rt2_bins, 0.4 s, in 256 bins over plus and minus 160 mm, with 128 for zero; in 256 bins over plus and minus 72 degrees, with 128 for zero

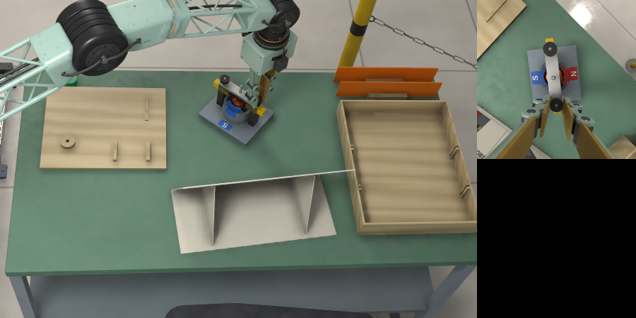R 1109 -55 141, 0 1 -100, 99 14 0, 25. Base. Camera 249 -1007 1740, 37 42 -83, 84 -53 10

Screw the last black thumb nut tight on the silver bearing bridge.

0 127 128 128 128 128 67 233 128 128 128
